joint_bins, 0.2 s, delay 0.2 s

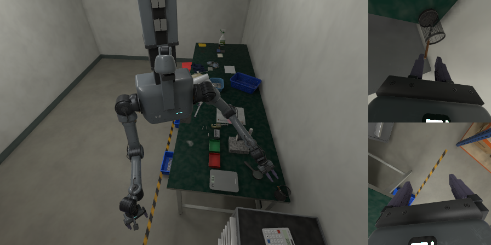R joints 12 1 2 88 30 -96 126, 512 -301 189, 9 4 -99, 37 -93 0, 94. L joints -17 39 9 83 -3 -24 16, 472 631 182, 72 39 -57, -12 88 45, 30. Torso joints 592. Base. Camera 885 -97 1346, -68 16 -72, 24 97 -1

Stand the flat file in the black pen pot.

128 128 128 128 128 128 128 255 112 127 138 148 126 121 132 81 128 128 128 128
